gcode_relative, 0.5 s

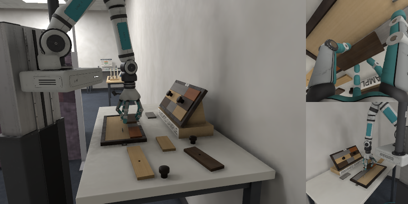R 317 184 72, 0 -1 -100, 94 35 0, 58, tips 0 -38 146, 106 -35 135, 22 30 146, -21 29 147, -105 -34 135. Base. Camera 622 -796 364, -18 96 -21, 98 18 -2

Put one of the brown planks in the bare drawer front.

G91 G1 X-86.1 Y83.0 Z0.5 A0.1 B-0.2 C0.6 S43.1
